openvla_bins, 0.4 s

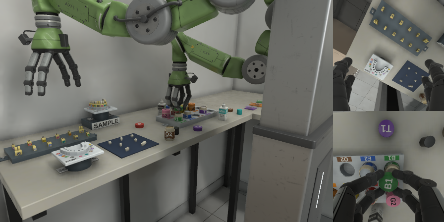R 51 -19 956, -1 96 27, -71 18 -68, 13, tips 19 -15 146, 18 14 145, -18 15 145, -18 -15 145. L -303 -68 626, 0 97 25, 23 -25 94, 126, tips 18 74 147, 18 -74 147, -18 -74 147, -18 74 147. Base. Camera 304, 1 -97 -26

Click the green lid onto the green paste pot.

127 131 121 128 128 128 0 128 126 130 128 132 130 128 131 129 128 124 130 128 128 128 128 128 128 255 128 128 128 128 128 128 128 128 128 128 128 128 128 128 128
